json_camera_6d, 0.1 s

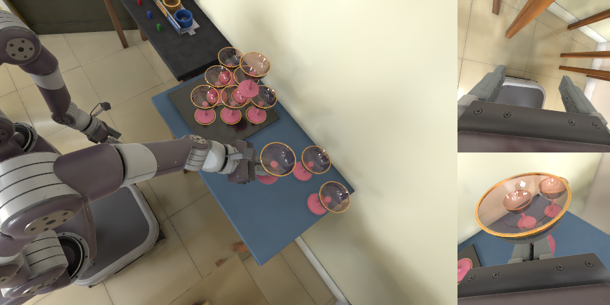R 113 42 623, 86 19 47, 1 92 -38, 9. L -427 -42 941, 44 39 81, 60 54 -59, 94. Base. Camera 1515, 9 -38 -92
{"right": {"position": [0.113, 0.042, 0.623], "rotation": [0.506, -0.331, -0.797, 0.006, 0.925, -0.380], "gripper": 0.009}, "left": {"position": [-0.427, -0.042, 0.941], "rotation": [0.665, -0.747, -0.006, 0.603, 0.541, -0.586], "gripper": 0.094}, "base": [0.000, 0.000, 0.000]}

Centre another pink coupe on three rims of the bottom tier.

{"right": {"position": [0.089, -0.004, 0.618], "rotation": [0.506, -0.348, -0.789, 0.049, 0.925, -0.377], "gripper": 0.006}, "left": {"position": [-0.427, -0.042, 0.940], "rotation": [0.665, -0.747, -0.006, 0.602, 0.541, -0.587], "gripper": 0.094}, "base": [0.000, 0.000, 0.000]}
